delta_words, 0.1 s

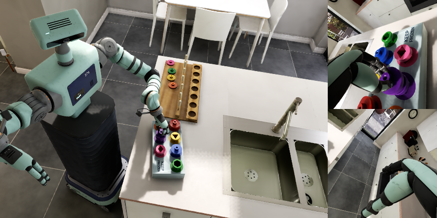R -318 657 290, 0 100 0, 89 0 -46, 81, tips 13 -10 103, 18 89 104, 3 90 105. L 64 1037 694, 1 100 0, -75 0 66, 14, tips 12 -25 104, 20 -50 106, 5 -52 105. Base. Camera 1160, 6 77 63, 100 -8 0

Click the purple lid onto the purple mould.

R near 1 L down 1 close 14t501486496i498507498m500506497 B500500500
